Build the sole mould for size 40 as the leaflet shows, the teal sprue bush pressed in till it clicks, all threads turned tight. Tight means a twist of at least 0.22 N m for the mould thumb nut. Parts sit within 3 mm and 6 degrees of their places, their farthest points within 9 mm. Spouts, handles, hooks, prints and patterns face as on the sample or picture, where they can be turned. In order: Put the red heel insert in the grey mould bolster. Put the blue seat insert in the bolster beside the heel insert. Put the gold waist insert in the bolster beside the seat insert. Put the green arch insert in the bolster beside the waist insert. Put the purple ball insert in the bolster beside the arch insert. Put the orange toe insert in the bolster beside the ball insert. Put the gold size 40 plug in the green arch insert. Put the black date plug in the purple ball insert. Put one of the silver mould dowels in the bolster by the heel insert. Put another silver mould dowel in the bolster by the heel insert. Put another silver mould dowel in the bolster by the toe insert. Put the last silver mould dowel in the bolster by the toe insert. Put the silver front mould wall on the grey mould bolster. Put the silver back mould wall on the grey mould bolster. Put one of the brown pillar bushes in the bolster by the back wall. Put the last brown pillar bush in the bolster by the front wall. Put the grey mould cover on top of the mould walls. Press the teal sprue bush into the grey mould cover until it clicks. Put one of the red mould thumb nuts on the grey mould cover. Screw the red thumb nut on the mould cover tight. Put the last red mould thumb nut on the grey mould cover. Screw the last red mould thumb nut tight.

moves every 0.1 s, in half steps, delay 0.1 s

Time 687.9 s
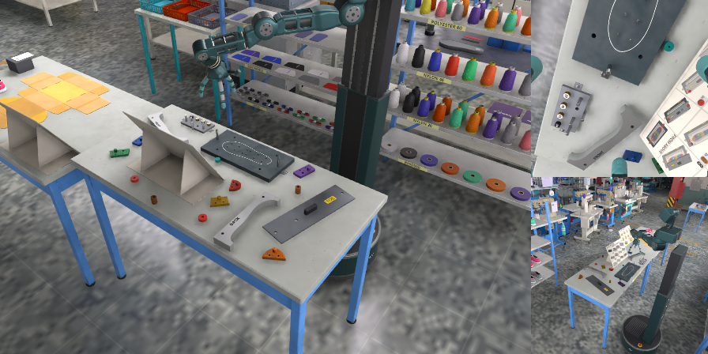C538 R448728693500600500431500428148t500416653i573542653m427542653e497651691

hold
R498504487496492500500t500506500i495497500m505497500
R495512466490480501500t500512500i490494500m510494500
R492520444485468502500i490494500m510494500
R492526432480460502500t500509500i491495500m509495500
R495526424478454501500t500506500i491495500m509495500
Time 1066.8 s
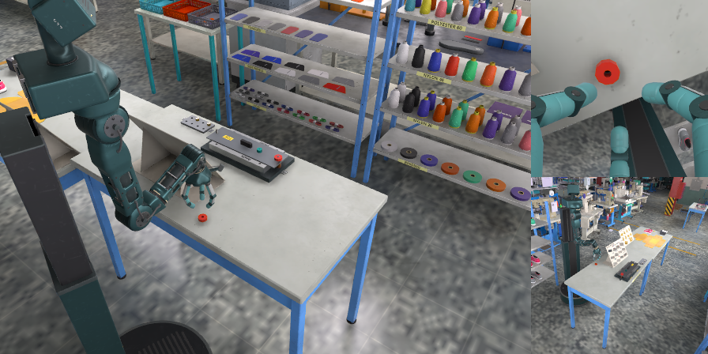C538 R438770567500599488500488401049t500467653i529516653m472516652e397729508

hold
R500502500
R499516502
R499532504
R498552508
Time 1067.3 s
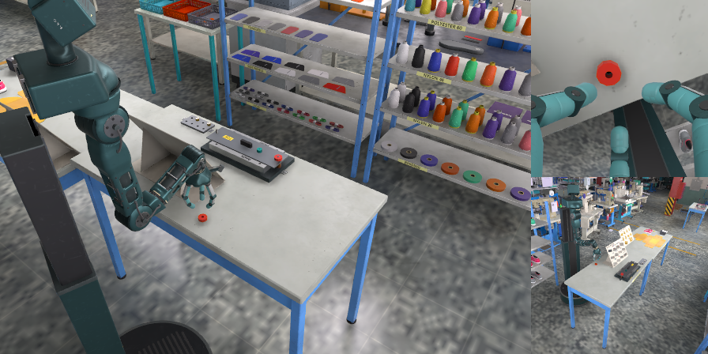C538 R438773567500599488501488401049t500467653i529516653m472516652e397729507

R497564510498502499500
R496560505
R497550501
R498542499
R500534500
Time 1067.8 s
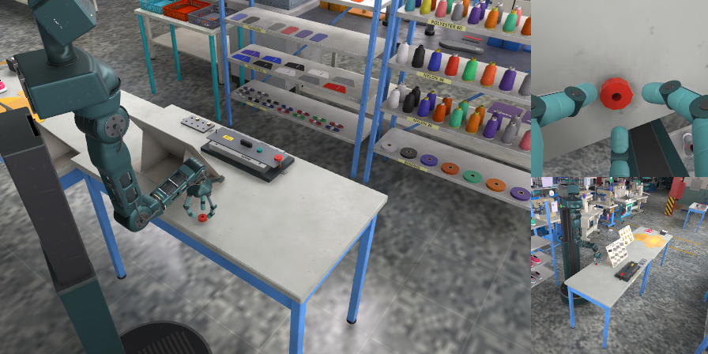C538 R437787569500599487500487401049t500467653i529516653m472516652e396729507

R500520500
hold
hold
Rt500503500i497498500m502499500
Rt500505500i495497500m504498500
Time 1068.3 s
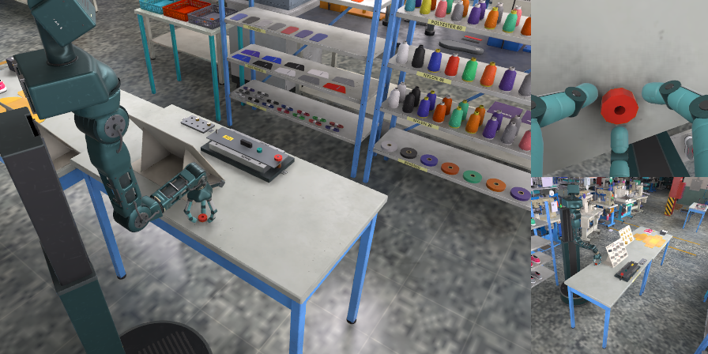C538 R437791569500599488500488401048t500468652i528516653m472516652e396729507

hold
Rt500505500i495497500m504498500
Rt500505500i495497499m504498500
Rt500505500i495497499m504498500
Rt500505500i495497500m504498500
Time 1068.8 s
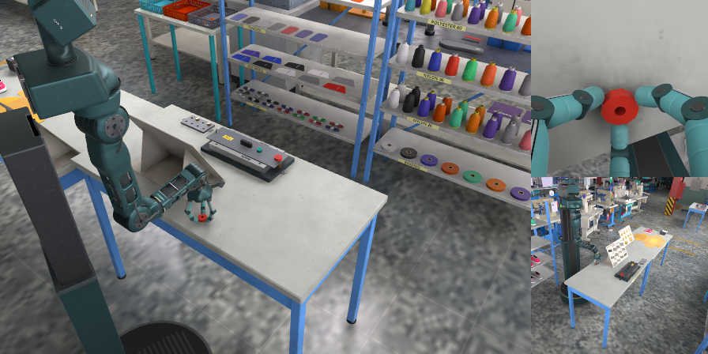C538 R437791569500599487500487401033t500476653i522512653m478513652e396729507

Rt500499500i499500500m504498500
Rt500505498i494497497m505497498
Rt500514494i483490491m516491492
Rt500522490i474485484m524486485
Rt500517492i479488488m520489489
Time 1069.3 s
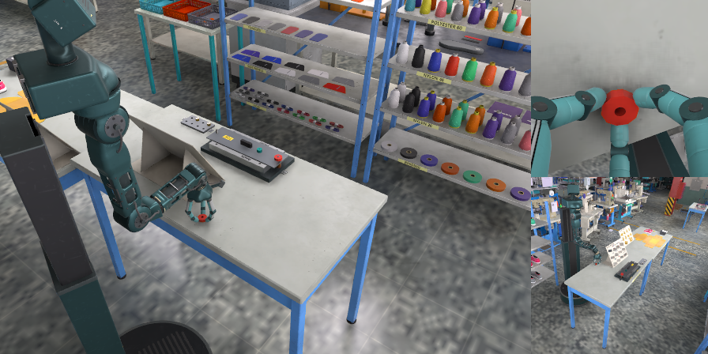C538 R437791569500599487500487401029t500477652i520511652m480512652e396729507

Ri480488489
hold
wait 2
R500498500
R500488500
R500476500
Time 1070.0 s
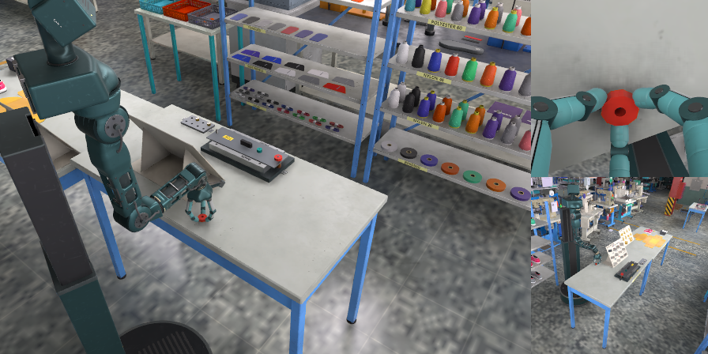C538 R437790569500599487500487401029t500478652i520511652m480511652e396729507

R500460500
R500446500502500501500
R500424500
R500406500502500501500
R502394501502500501500t500517492i479487488m520488489
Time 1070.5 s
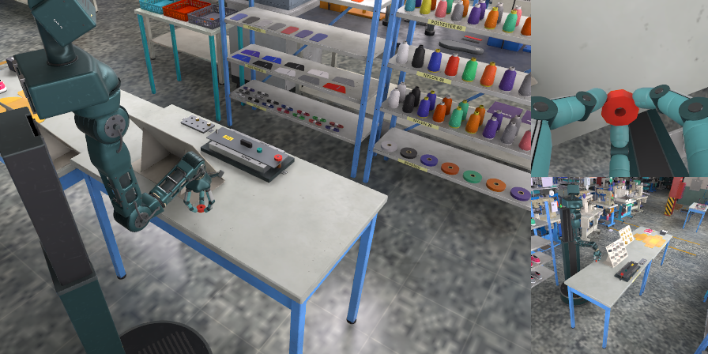C538 R437773569500599489500489401029t500478652i520511652m480511652e397729507

R500388500502500501500t500520491i476485486m523487487
R500386500502500501500t500522489i473484484m525485485
R501386503504500501500t500523488i472483482m527485483
R505388510506502500500i472483482
R509392519511502497500i473483482
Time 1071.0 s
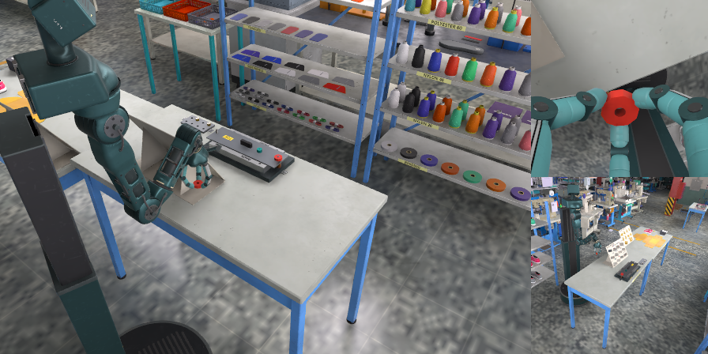C538 R438743570500600493499493400028t500478652i520511652m480511651e405728517

R514398534521504494500
R517402547529504495500
R514404555531504495500
R513404559530502497500
R510408562526500498500
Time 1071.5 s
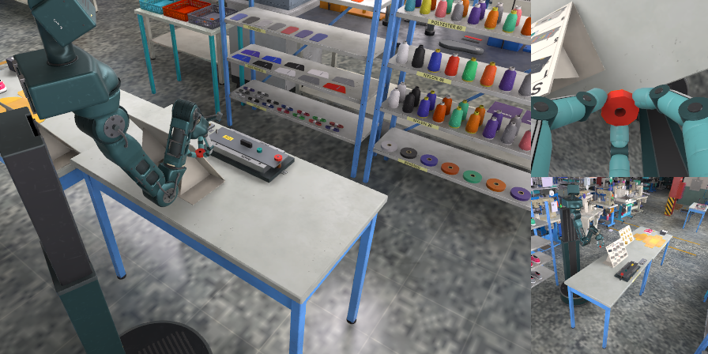C538 R441717582505598517497517402028t500478652i520511652m480511651e418721531

R510414568519496500500
R516446583502490501500t500520490i475485485m524486486
R522480595485486501500t500516492i481488489m519489490
R525510594470482503500t500517492i479487488m520489489
R523526581465482504500t500519491i476485486m523487487
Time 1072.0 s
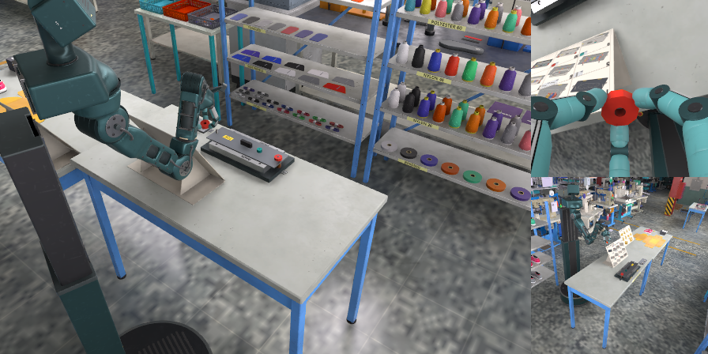C538 R446706604502599514506514401029t500478652i520511652m480511652e427708551

R515526557472488504500t500522489i474484484m525485485
R510516535485492501500t500523488i473483482m527485483
R506506514i473483482
Rt500520490i476485485m524486486
R501500498500500500500t500516492i481487489m519489490
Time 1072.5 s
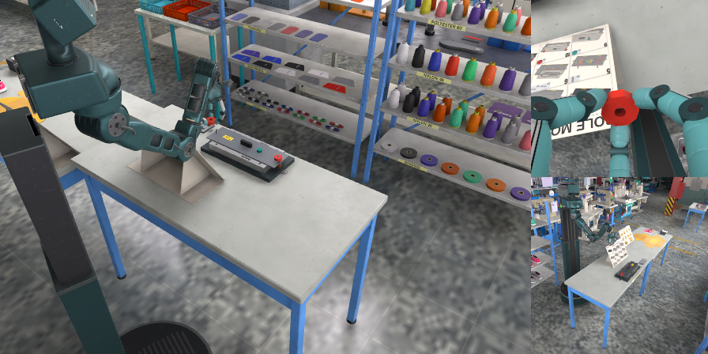C538 R448709612500600500513500401028t500478652i520511652m480511651e428701558

Ri481487489
Rt500516493i481487489
Ri481487489
Ri481487489
Ri481487489 B502500504
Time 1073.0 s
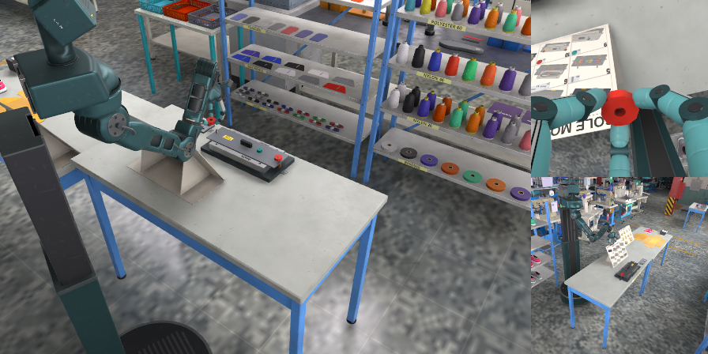C538 R448709612500600500513500401029t500477652i520511652m480511652e428701558

Ri481487489 B508500515
Ri481487489 B516500531
R503502505i481487489 B524501548
R504504508i481487489 B530502562
R501504509i481487489 B535502570
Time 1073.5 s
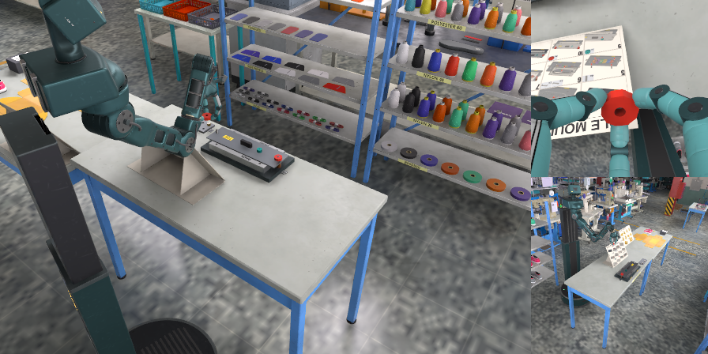C538 R440709625500600500525500403029t500477652i520511652m480511652e427701569

Ri481487489 B537503573
Ri481487489 B537503574
R497498498i481487489 B535503570
Ri481487489 B531502560
Ri481487489 B525502548
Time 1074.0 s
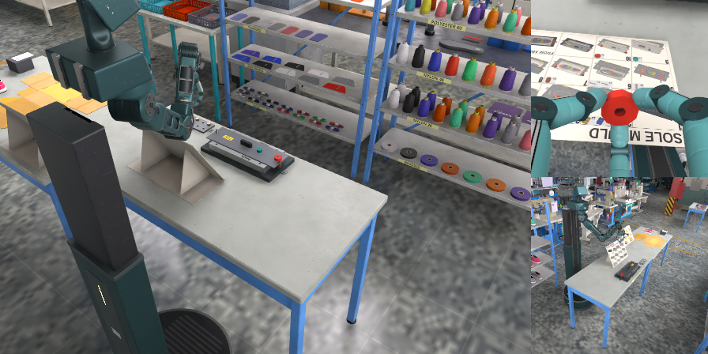C538 R419710649500600499548500412029t500477652i520511652m480511652e420701591

R501498496i481487489 B517501534
R501498496i481487489 B509501517
Ri481487489 B507501504
R501496493i481487489 B514501499
Ri481487489 B528501499
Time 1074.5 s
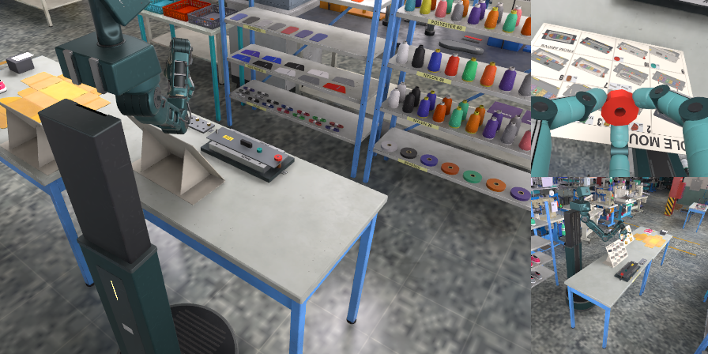C538 R414709655500600500554500416029t500477652i520511652m480511652e419701598

Ri481487489 B542501499
Ri481487489 B553500498
Ri481487489m518489490 B560500497
Ri481486489 B563500498
Ri481486489 B562500500
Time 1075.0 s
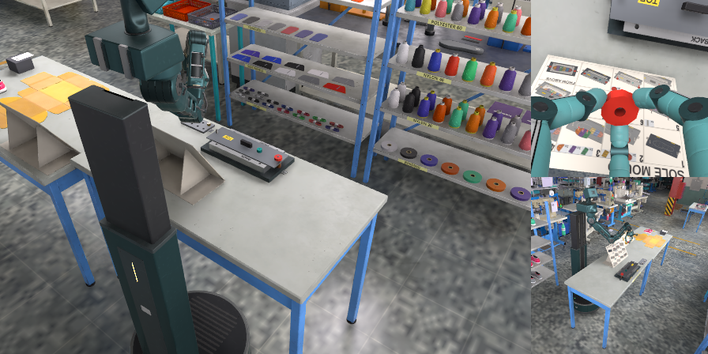C538 R430710680500600499554500416029t500477652i520511652m480511652e434701621

Ri481486489 B557500500
Ri481486489 B548500500
Ri481486489 B537500500
Ri481486489 B523500500
Ri481486489
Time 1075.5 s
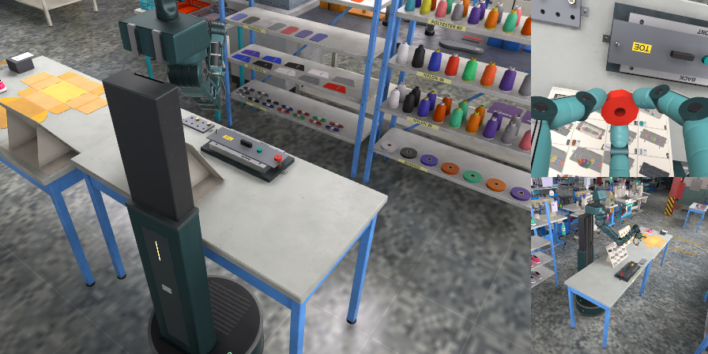C538 R442710700499600499554500416029t500477652i520511652m480511652e446701641

Ri481486489
Ri481486489
Ri481486489
Ri481486489
Ri481486489
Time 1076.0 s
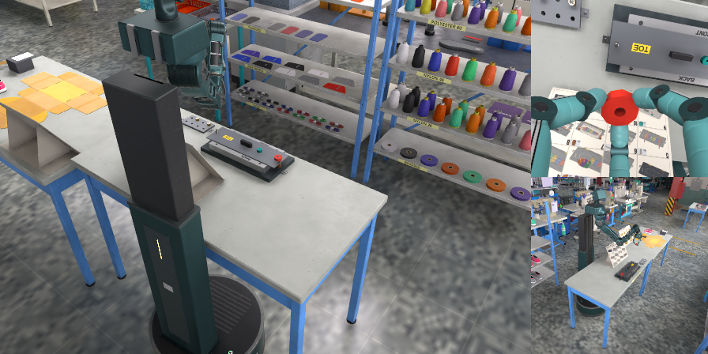C538 R441709698500600500554500416029t500477652i520511652m480511652e446701641

Ri481486489
Ri481486489
Ri481486489
Ri481486489
Ri482486489
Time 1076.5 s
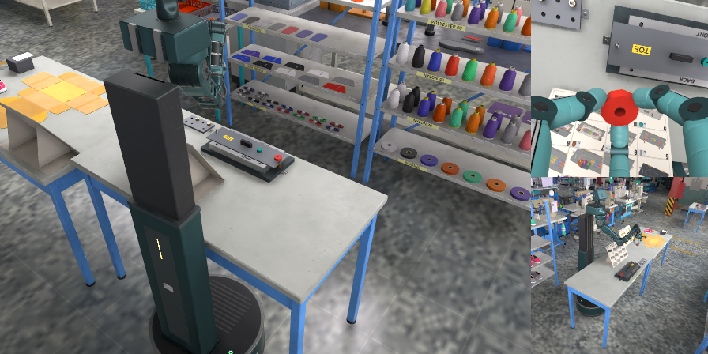C538 R441709698500600500554500416029t500477652i520511652m480511652e446701641

R500494508501490501500i482486489
R498484517503474500500i482486489
R495496523506452500500i482486489
R492528523507428501500i482486489
R488550530511414500500t500518491i480485488m520488489
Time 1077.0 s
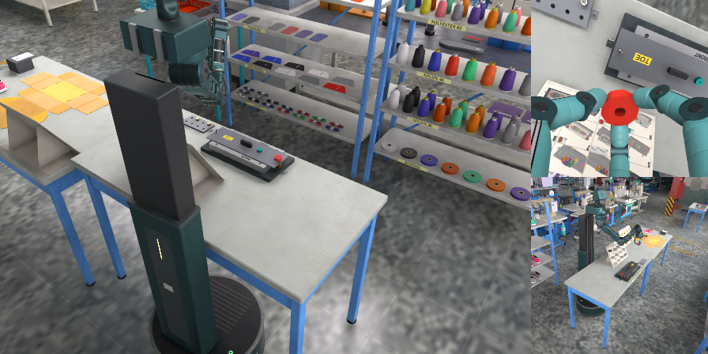C538 R440710703499600503579502438029t500477652i520511652m480511652e448699643

R486552542518410498500t500520490i478483486m522487487
R484548556527412495500t500522489i475482484m525485485
R484546564531416490500t500523488i474481482m526485484
R487544567535420483500i474481482
R494542565537422475500i474481482
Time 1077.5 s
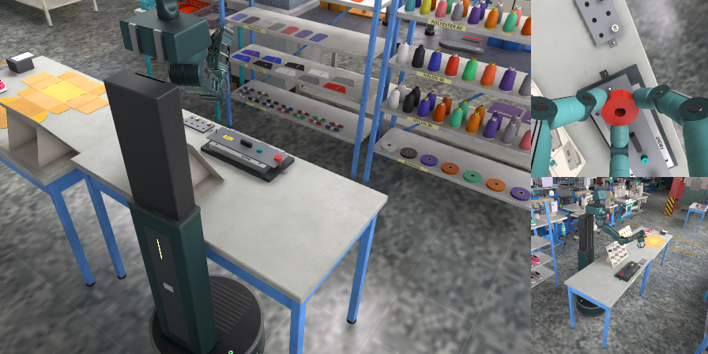C538 R437723718498597524599500512028t500478652i520511652m480511651e448694646

R502542559537424466500i474481482
R509540552534424461500i474481482
R513536542530424456500i474481482
R514530532525422452500i474481482
R513528521518422451500i474481482
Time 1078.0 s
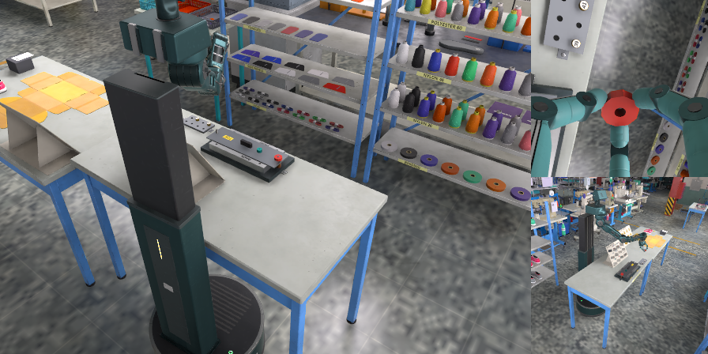C538 R439733731504586551562458566028t500478652i520511652m480511651e444691649

R512528511511420453500i474481482
R511528500504420455500i474481482
R511528488498418455500i474481482
R508530477491418456500i474481482
R506532467483418460500i474481482
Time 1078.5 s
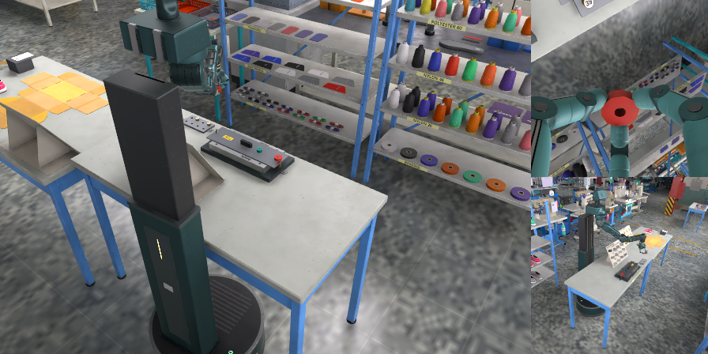C538 R442741730498584554483446583028t500478652i520511652m480511651e440693648

R504534455477418463500i474481482
R499538442471418467500i474481482
R499542428465418473500i474481482
R497544415461420480500i474481482
R494550412460420487500i474481482
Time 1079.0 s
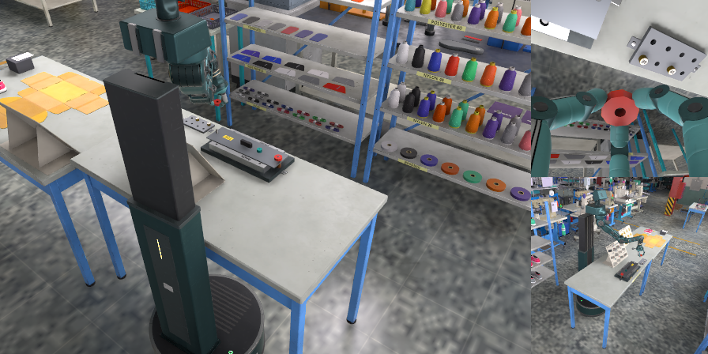C538 R442752713491596525418479553028t500478652i520511652m480511651e436700643

R493552420463422493500i474481482
R495554444474424498500i474481482
R498554473489426500500i474481482
R500550494497440500500i474481482
R500540500500464500500i474481482
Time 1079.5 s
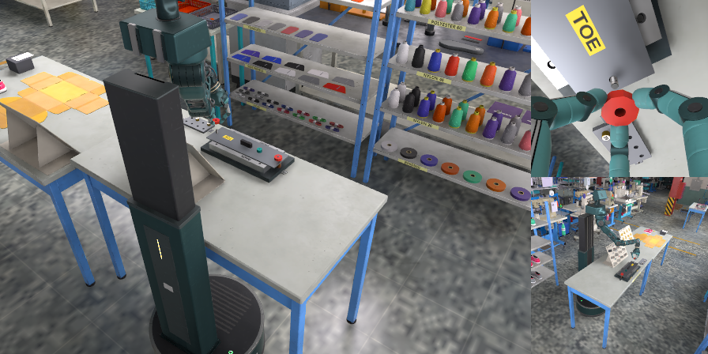C538 R441766700488599499401488494028t500478652i520511652m480511651e435708634

R500526500500484500500i474481482
R500510500501494501500t501517492i481485489m519489490
Rt501516493i482485490m518489491
Ri482485489
Ri482485489
